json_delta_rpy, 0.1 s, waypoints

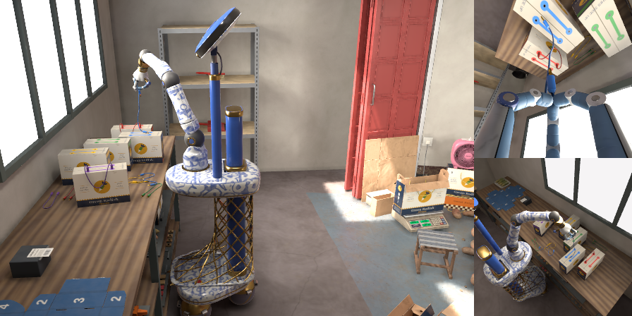R 417 -426 487, 33 -39 -86, 94 22 26, 1, tips 0 -9 133, 7 5 134, -7 4 134. Base. Camera -35 2240 1039, -6 -93 -36, -100 7 -1

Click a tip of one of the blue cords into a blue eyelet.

{"arm": {"position": {"x": 22.7, "y": -13.9, "z": -60.9}, "rotation": {"roll": 3.7, "pitch": 2.9, "yaw": 1.1}, "grip": 0.00, "thumb": {"thumb_x": 0.0, "thumb_y": 6.5, "thumb_z": -4.0}, "index": {"index_x": -9.5, "index_y": -6.0, "index_z": -7.7}, "middle": {"middle_x": 10.7, "middle_y": -6.3, "middle_z": -8.1}}, "base": {"forward": 0.2, "left": -0.4, "turn_left": 0.0}}
